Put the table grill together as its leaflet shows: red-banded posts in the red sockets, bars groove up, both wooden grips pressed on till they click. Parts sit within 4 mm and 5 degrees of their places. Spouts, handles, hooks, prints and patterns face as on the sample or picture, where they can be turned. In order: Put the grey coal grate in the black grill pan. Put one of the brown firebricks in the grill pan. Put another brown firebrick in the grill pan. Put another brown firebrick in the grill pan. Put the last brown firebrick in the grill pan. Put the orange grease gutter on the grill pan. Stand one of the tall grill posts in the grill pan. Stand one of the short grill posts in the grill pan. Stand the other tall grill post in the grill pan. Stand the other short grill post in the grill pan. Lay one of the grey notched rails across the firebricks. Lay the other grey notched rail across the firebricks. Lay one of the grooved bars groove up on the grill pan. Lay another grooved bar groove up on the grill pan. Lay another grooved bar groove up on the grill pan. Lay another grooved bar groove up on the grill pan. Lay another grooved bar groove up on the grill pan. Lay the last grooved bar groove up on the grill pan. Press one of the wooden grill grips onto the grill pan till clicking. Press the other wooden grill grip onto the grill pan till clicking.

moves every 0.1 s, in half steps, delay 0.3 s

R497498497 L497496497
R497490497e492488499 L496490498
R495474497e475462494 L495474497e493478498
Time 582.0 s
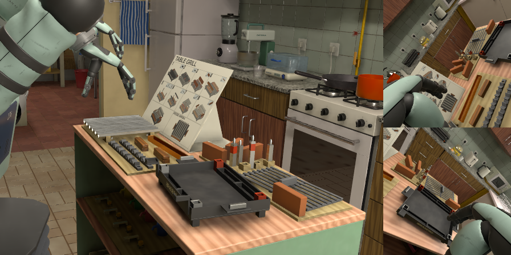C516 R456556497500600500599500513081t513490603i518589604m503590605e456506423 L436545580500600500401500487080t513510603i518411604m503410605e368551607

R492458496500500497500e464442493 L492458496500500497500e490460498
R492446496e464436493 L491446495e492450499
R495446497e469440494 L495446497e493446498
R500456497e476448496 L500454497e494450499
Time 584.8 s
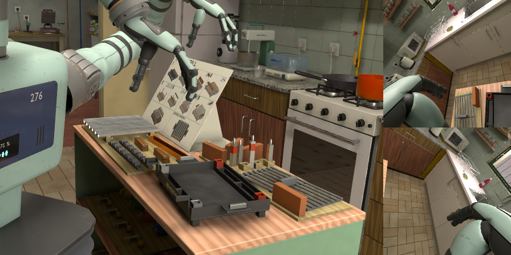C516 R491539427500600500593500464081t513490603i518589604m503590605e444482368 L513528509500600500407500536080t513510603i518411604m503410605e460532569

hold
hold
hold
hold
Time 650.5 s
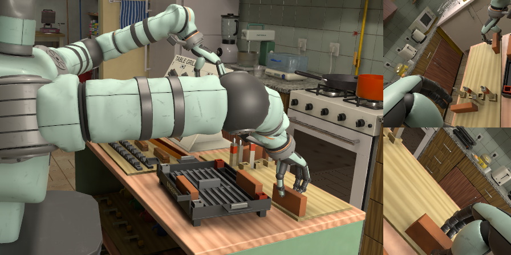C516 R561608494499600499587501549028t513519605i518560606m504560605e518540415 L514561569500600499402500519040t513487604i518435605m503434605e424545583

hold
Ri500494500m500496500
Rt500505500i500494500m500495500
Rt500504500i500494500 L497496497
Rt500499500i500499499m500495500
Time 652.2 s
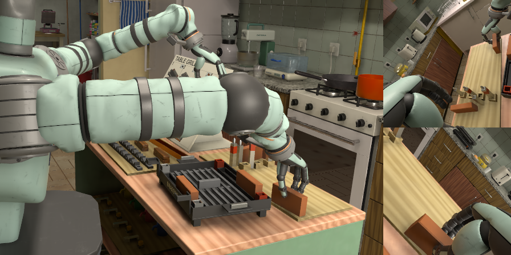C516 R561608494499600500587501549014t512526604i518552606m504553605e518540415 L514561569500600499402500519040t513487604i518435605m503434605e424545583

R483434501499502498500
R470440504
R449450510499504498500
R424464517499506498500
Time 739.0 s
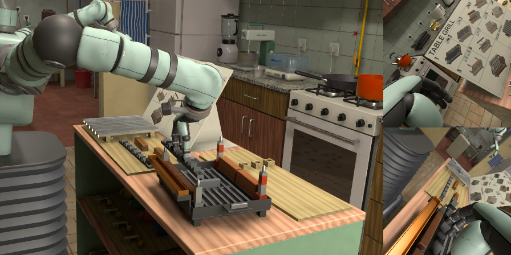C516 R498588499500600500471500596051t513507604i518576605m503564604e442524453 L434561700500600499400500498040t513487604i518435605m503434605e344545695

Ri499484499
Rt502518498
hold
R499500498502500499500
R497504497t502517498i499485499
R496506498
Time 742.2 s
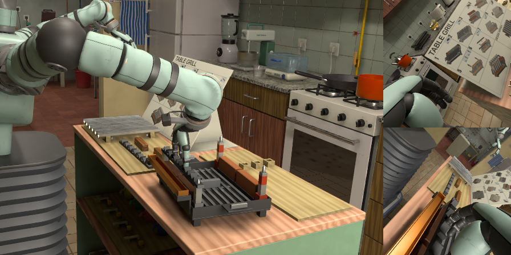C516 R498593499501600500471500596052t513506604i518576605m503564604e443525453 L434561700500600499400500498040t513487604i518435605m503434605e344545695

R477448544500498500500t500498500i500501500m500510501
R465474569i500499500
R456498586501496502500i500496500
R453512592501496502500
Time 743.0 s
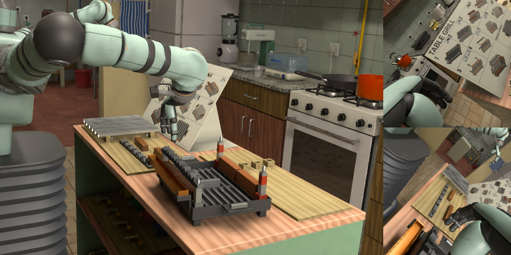C516 R488583519501600500468500595061t513503604i518577605m503575605e443524454 L434561700500600499400500498040t513487604i518435605m503434605e344545695

R453520592503496500500
R453520592503496500500e556528545
R453520592501496502500e561526556
R453520592500496500500
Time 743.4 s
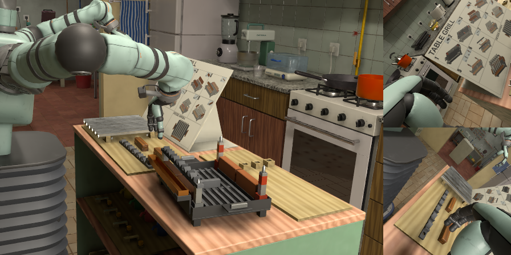C516 R479588539501600500465501594061t513503604i518576605m503575605e452528458 L434561700500600499400500498040t513487604i518435605m503434605e344545695

R455522590502496499500
R456526586503496500500
R464538570
R475550548
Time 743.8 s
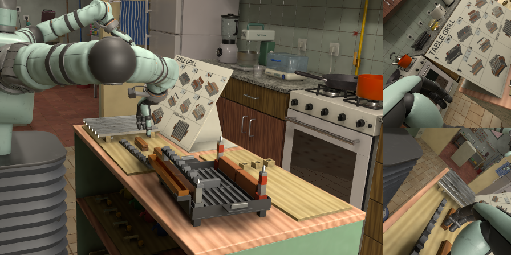C516 R469593559500600500462501593061t513503604i518576605m503575605e464534469 L434561700500600499400500498040t513487604i518435605m503434605e344545695

R484552525
R492540509502498499500
R497524500
R499508498500500500500
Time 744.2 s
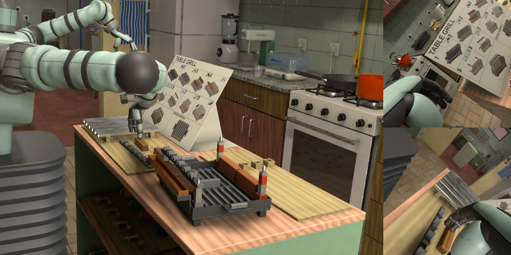C516 R462602575500600500461500592061t513503604i518576605m503575605e473542483 L434561701500600499400500498040t513487604i518435605m503434605e344545695

hold
R499498498
hold
hold
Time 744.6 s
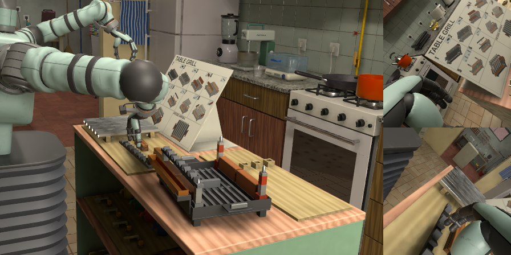C516 R461608577500600500460500592061t513503604i518576605m503575605e475546485 L434561700500600499400500498040t513487604i518435605m503434605e343545695

hold
R499498496
hold
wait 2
R502510499
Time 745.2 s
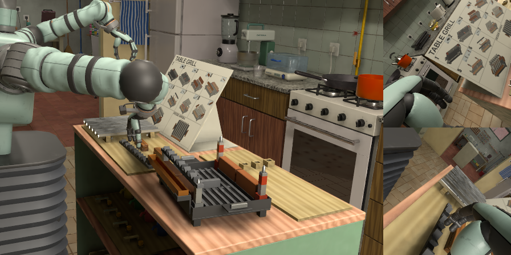C516 R461608576500600500460500592061t513503604i518576605m503575605e474546485 L434561701500600499400500498040t513487604i518435605m503434605e344545695

R502522499
R500526497
R499522498
R499512498500502500500
hold
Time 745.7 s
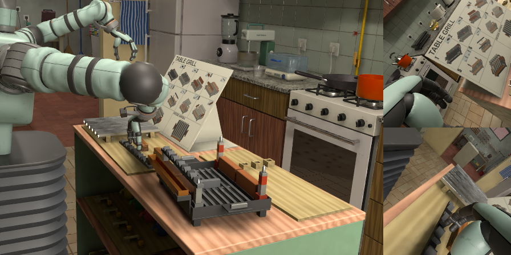C516 R461611576500600500460500592061t513503604i518576605m503575605e475548485 L434561701500600499400500498040t513487604i518435605m503434605e344545695

hold
Ri500497500m500497500
Ri500495500m500495500
Ri500494500
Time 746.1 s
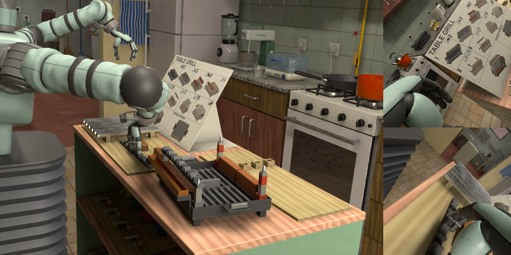C516 R461614576500600500461500592061t512502604i518576605m503575605e475549486 L434561701500600499400500498040t513487604i518435605m503434605e344545695

Ri500494500m500495500
Rt501504501i500497501m500499500
Rt501513500i500492500m500497499
Rt501521499i499488500m500496499
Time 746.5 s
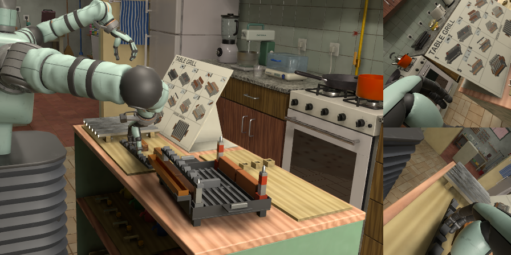C516 R461614576500600500461500592059t512501604i518574605m503571605e475549486 L434561701500600499400500498040t513487604i518435605m503434605e344545695

Rt501523498i499485499m500494499
Rt501523498i499484499m500495499
Rt502522498i500482499m500496500
Rt502522498i500481498
hold
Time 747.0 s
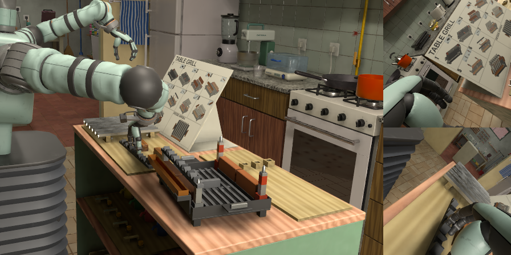C516 R461614576500600500461500592053t512505604i518574605m503566605e475549486 L434561701500600499400500498040t513487604i518435605m503434605e344545695

R499498498t502521498i499481498m500498500
R500484497i499482499
R503466495
R513448484t503520498i499483498
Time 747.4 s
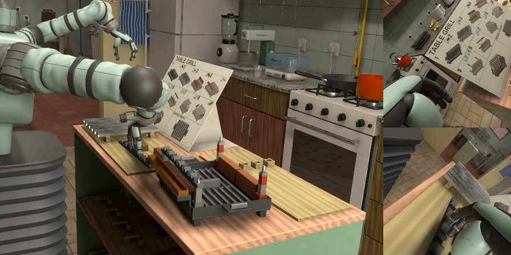C516 R461614576500600500461500592051t512505605i519574605m503563605e475549486 L434561701500600499400500498040t513487604i518435605m503434605e344545695

R526438472
R548444454500502500500t503518499i498483499m500501500
R568456438500504500500t502517499i498484499
R577464430500504500500t502516499i499485499
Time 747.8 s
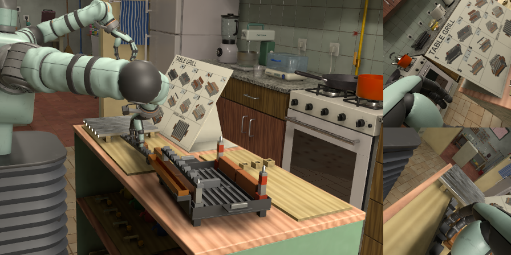C516 R464606574500600500461500592050t512506605i519575605m503562604e474546484 L434561701500600499400500498040t513487604i518435605m503434605e344545695

R579464429t502515499m500501500
R579464429500504500500i500483499
R579464429t501516499
R579464429499504498500
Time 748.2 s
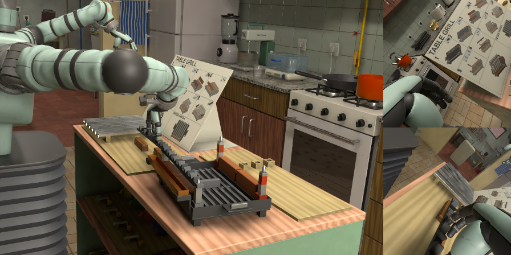C516 R479597561500600500463500593050t513506605i518575605m503563605e468539473 L434561700500600499400500498040t513487604i518435605m503434605e343545695

R577464430499504498500
R579464429499504498500t502518499i499482499
R579466429497504500500m500499500e506490511
R577466430497504500500t502518498
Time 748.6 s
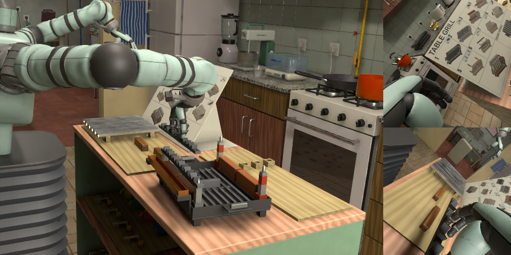C516 R497590545500600501465499594051t512506605i518575605m503563605e463536468 L434561700500600499400500498040t513487604i518435605m503434605e343545695

R579464432499504498500t502519498i499481499
R579464432499504498500t502520497i499481498
R577468430t502520498
R568484438497504500500t502519498
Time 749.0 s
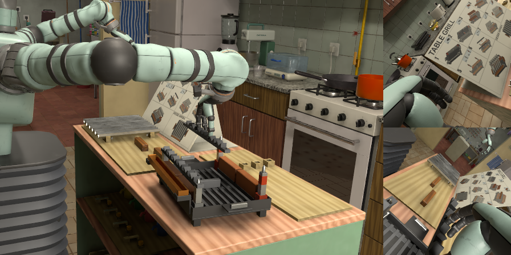C516 R514583530500600501468499595050t512506605i519575605m503563605e463534468 L434561700500600499400500498040t513487604i518435605m503434605e344545695

R557502449t502518499i499484499
R533518471t502516499m500501500
R511524491i499485499
R499516498t502516499
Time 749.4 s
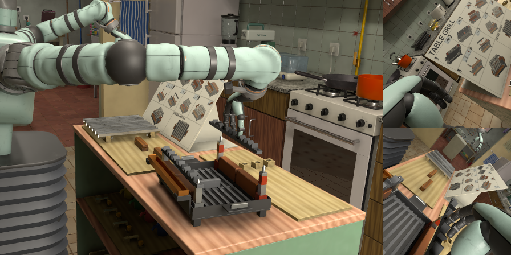C516 R530579515499600501470499596050t512506605i519574605m503563605e469535476 L434561700500600499400500498040t513487604i518435605m503434605e343545695

Ri499484499
Rt502517499i499483499
hold
Rt502518499
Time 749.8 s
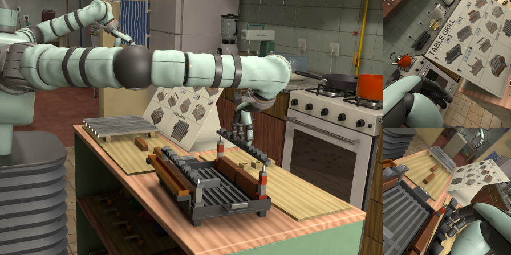C516 R534584513500600500471500596051t512506605i518574605m503563605e472538480 L435561700500600499400500498040t513487604i518435605m503434605e343545695

hold
R496496501i498482499
R494494502t503519498m501499499
R494494502t503520498i499481498
Rt502521498i499480498
hold
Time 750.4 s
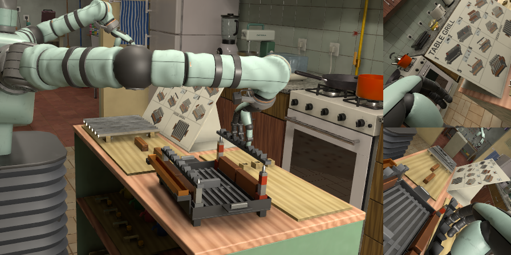C516 R534584513500600500471500596051t512506605i518574605m503563605e472538480 L435561700500600499400500498040t513487604i518435605m503434605e343545695

Ri499480498
R497496500502500496500
R496500498505500493500
R494504499503498495500
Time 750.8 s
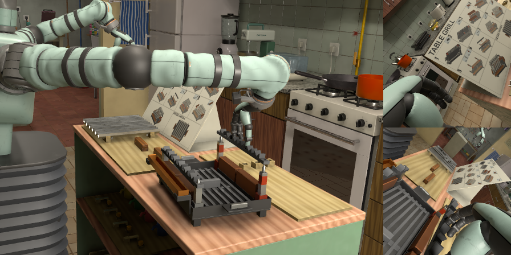C516 R533584513500600500471500596050t513506605i518574605m504562604e472538480 L434561700500600499400500498040t513487604i518435605m503434605e343545695

R494504499502498496500
R496504498
hold
hold
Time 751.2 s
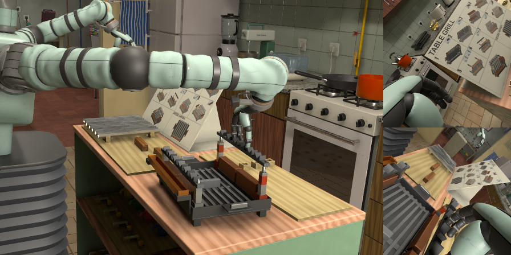C516 R533585513503600502470499595050t513506605i518574605m504562604e471538478 L434561700500600499400500498040t513487604i518435605m503434605e343545695

hold
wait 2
R496492501
hold
hold
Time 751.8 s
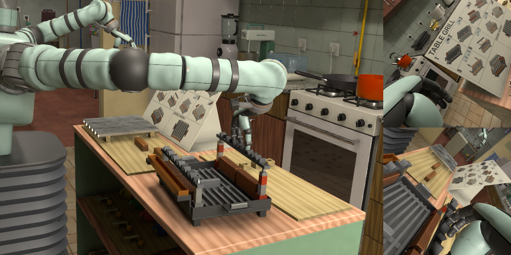C516 R533586513504600502470499595050t513506605i518574605m504562604e470539478 L434561700500600499400500498040t513487604i518435605m503434605e343545695

hold
R497496500
R497500500t501521497i500480498m499501501
R496504498
R494506499500502500500
R496504501t501520498i499483499m500499500
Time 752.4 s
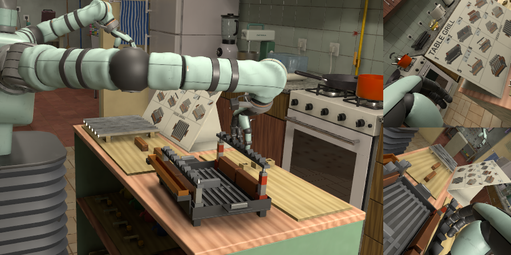C516 R533586513504600502470499595050t513506605i518574605m504562604e470539478 L434561700500600499400500498040t513487604i518435605m503434605e343545695

R497504500t502518499
R497502500t502517499i499484499m501500500
Rt502516499i499485499
Rt501516499m500501500
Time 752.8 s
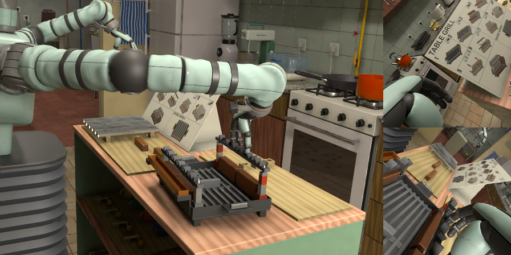C516 R533588513504600502471499596050t512506604i519574605m503563604e470540477 L434561700500600499400500498040t513487604i518435605m503434605e343545695

Ri499483499
hold
R496498501t501509500i499491500
R495498504t500501500i500501500
R495488504t500499500
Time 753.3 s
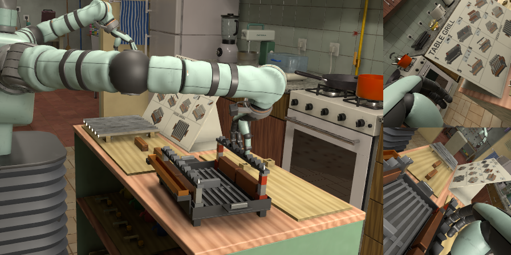C516 R533589513504600502471499596051t512506605i518575605m503563604e470540477 L434561700500600499400500498040t513487604i518435605m503434605e343545695

R497474503t500499500i500502500m500502500
R489458512t500498500i500502500m500503500
R476446527t500497500i500504500m500506500
R460456550500498500500t500506500i499494500m500496501
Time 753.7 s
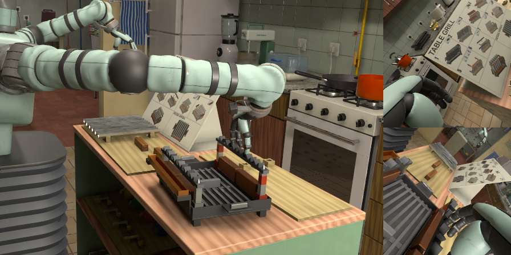C516 R533588514504600502471499596053t512504605i518576605m503563604e470540477 L434561700500600499400500498040t513487604i518435605m503434605e343545695

R444482571498496501500t500512500i499488500m500496501
R437500581i500489500m500496501
R435508585501498502500t500511500i500489500m500495500
R435510585501496502500t501500500i500499500m500498500
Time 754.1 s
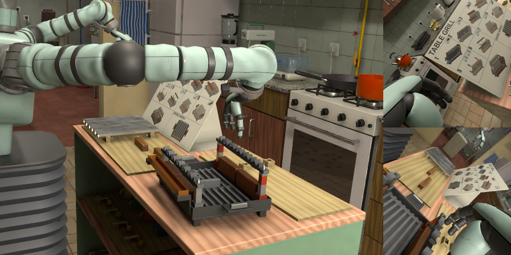C516 R527579522504600502470500595053t512505605i518575606m503565605e468535475 L434561700500600499400500498040t513487604i518435605m503434605e343545695

R435510585t501506499i500495499m500495499e508500509
R436510587501498502500t500502500i500496500m500498500e513498516
R434510587501498502500t500504500i500495500m500499500e516508523
R435510585501496502500t499500500i500499500e518514526
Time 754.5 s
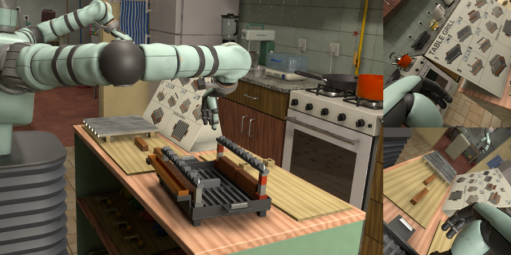C516 R514581541503600501467501594035t513515605i518565606m503560605e466535472 L434561700500600499400500498040t513487604i518435605m503434605e344545695

R435510585t500509498i500495499m500497499e522512534
R435512585501496502500t500502500i500498500m500501500e525508544
R435510585t500504500i500497500m500499500e526512548
R435508585501498502500t500498501i500501501m500502501e527514556
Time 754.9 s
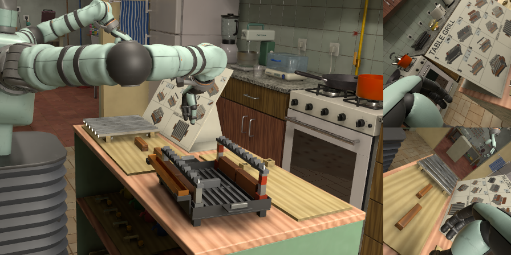C516 R500584560503600501465500594029t513518604i518561605m503559605e469536476 L434561701500600499400500498040t513487604i518435605m503434605e344545695

R437510584501496502500m500501500e526514561
R437508584t500498500i500501500
R435510583500498500500
R435510583500496500500
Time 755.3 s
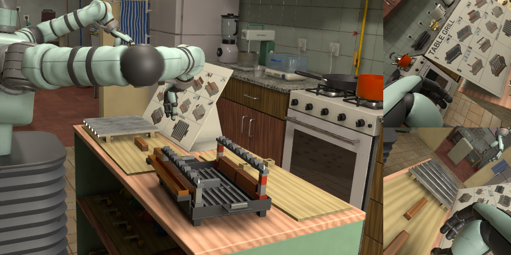C516 R486587579502600500463500593025t513521604i518559605m503559605e475538487 L434561700500600499400500498040t513487604i518435605m503434605e344545695

R437508584
R437508584501498502500
R435508583501498502500
R437510581502498499500
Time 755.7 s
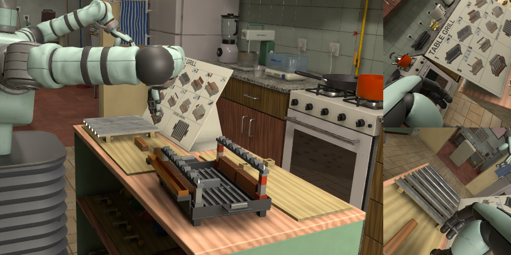C516 R472589598502600500461501592027t513520604i518559605m503559605e479540502 L434561701500600499400500498040t513487604i518435605m503434605e344545695

R438508583502496499500
R438508583
R438508583501498502500
R437510581501498502500
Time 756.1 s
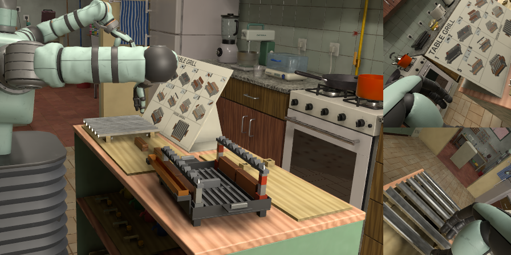C516 R459592617501600500459501591027t513520604i518559605m503559605e480541522 L434561701500600499400500498040t513487604i518435605m503434605e343545695

R437510581503496500500
R438508583
R438508583500498500500
R445518575500498500500
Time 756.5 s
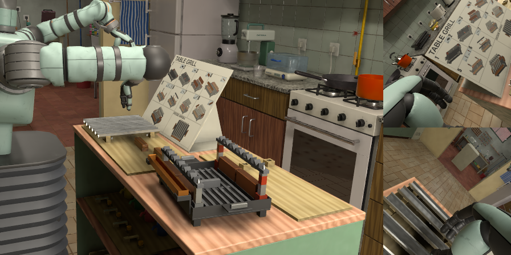C516 R445595636500600499457501590027t513520604i518559605m503559605e476543543 L434561701500600499400500498040t513487604i518435605m503434605e343545695

R457532558
R473536537
R488534514
R498524501
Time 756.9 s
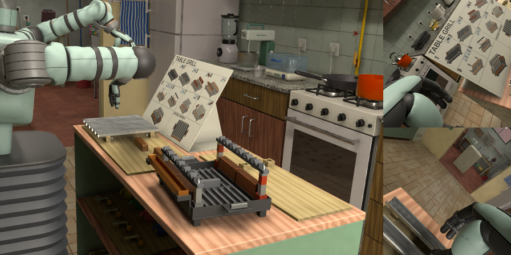C516 R432599654500600499455501589027t513520604i518559605m503559605e465546562 L434561701500600499400500498040t513487604i518435605m503434605e344545695

hold
hold
hold
hold
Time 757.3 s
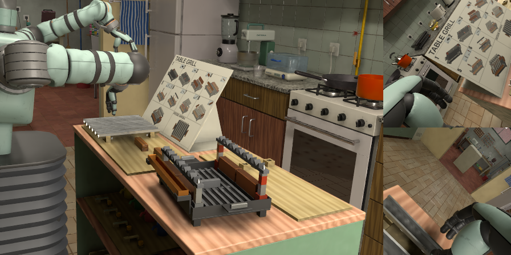C516 R429606657500600499455501589027t513520604i518559605m503559605e460551567 L434561701500600499400500498040t513487604i518435605m503434605e344545695

hold
R501498494
R502498493
hold
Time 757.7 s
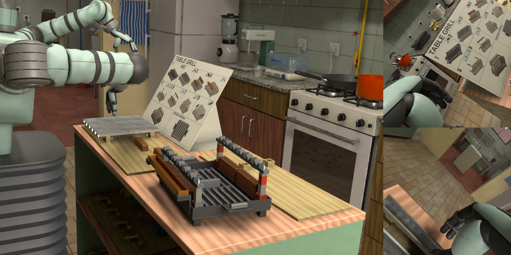C516 R430605657500600500455501589027t513520604i518559605m503559605e460551567 L434561701500600499400500498040t513487604i518435605m503434605e344545695

R500496497500498500500
hold
hold
R496508495
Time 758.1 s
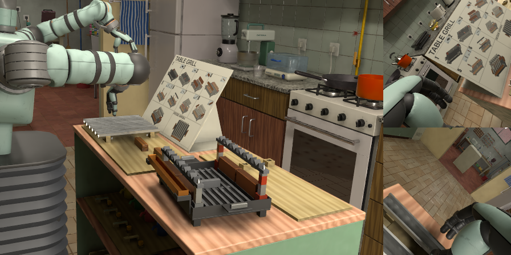C516 R430606657500600500455501589027t513520604i518559605m503559605e460552567 L434561701500600499400500498040t513487604i518435605m503434605e344545695

R495518494
R495520494
R496518495t500502500i500497500m500498500
R499510496t500503500i500498500m500499500
